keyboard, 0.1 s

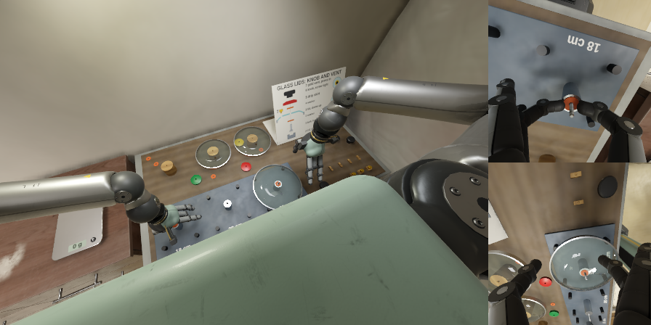R 237 575 350, -8 100 -2, 30 0 -95, 90, tips 0 -54 145, 23 101 130, 0 53 147, -23 103 129. L -264 661 115, -1 100 0, -85 -1 -53, 16, tips 0 20 129, 23 -88 141, 0 -14 130, -23 -78 145. Base. Camera 733, 0 86 51, 100 0 0

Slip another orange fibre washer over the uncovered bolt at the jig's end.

L> x15 thumb 0 3 1 middle 0 -3 2
